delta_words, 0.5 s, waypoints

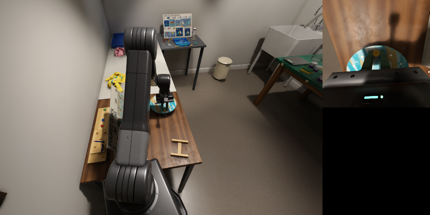R 23 705 645, 2 99 -11, -99 0 -16, 18. Base. Camera 775, 0 73 68, 100 0 0

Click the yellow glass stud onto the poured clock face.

R left 1 up 5 tipaway 0 close 18 B500500500
